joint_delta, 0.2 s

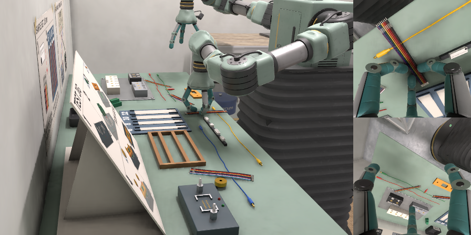R joints 107 78 -89 118 -126 130 85, 367 -412 169, 0 0 -100, 0 100 0, 142, tips 0 -82 147, 71 41 147, -71 41 147. L joints 72 17 -81 111 -149 125 139, 411 25 2, 0 3 -100, -3 100 3, 21, tips 0 21 132, 15 -10 131, -15 -9 131. Torso joints 262. Base. Camera 766 1240 446, -21 -92 -35, -98 21 3

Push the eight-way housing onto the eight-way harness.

L527508514518521522498485t500497498i498502499m502502499 B500500500
